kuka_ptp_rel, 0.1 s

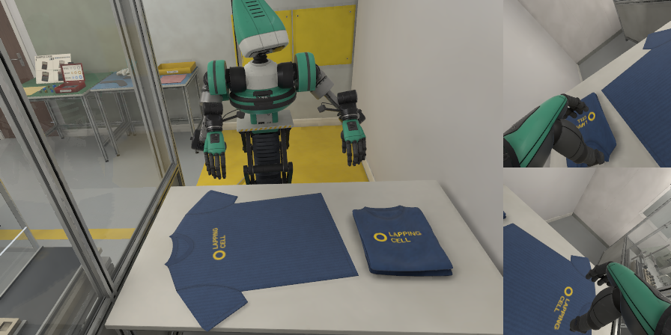R joints 38 16 -15 110 17 -105 18, 522 -174 325, 0 0 -100, 100 3 0, 81, tips 15 0 126, 21 95 126, 4 98 125, -12 96 122, -28 98 105. L joints 22 40 -1 120 38 -97 21, 468 302 302, -1 0 -100, -100 -3 1, 81, tips 15 -1 125, 21 -95 126, 4 -98 125, -12 -96 122, -28 -98 105. Torso joints 371. Base. Camera 1578 -23 977, -85 -4 -53, 1 100 -8

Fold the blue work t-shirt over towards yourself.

R: PTP_REL {A1 1.30, A2 0.69, A3 1.45, A4 -3.11, A5 1.57, A6 1.68, A7 -2.27}
R: GRIP(78.0)
R: SET_little({little_x 1.1, little_y -3.2, little_z 1.3})
L: PTP_REL {A1 3.91, A2 -1.13, A3 -2.90, A4 -3.33, A5 -1.46, A6 0.15, A7 0.08}
L: GRIP(76.7)
L: SET_thumb({thumb_x 0.0, thumb_y -1.3, thumb_z 0.1})
